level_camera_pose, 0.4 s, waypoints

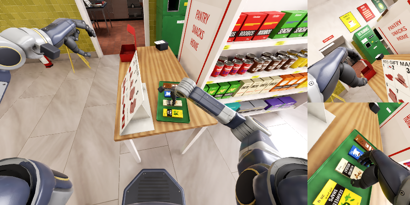R 125 501 441, 0 100 0, 4 0 100, 58, tips 15 13 125, 21 86 125, 4 85 125, -12 87 122, -27 88 109. L -255 163 438, 24 71 67, -24 71 -66, 62, tips 15 -8 124, 24 -85 125, 6 -85 125, -10 -41 66, -21 -39 60. Base. Head 0 50. Camera 1346, 0 77 64, 100 0 0
R531625360500600500504500600058t500500500i500500500m500500500r500500500l500500500 L436541359524571567476571434062t500500500i500500500m500500500r500500500l500500500 B500500500 E500500

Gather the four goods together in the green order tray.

R532631360500600500505500600061t500496499i500498500r500499500l500499500 E499500
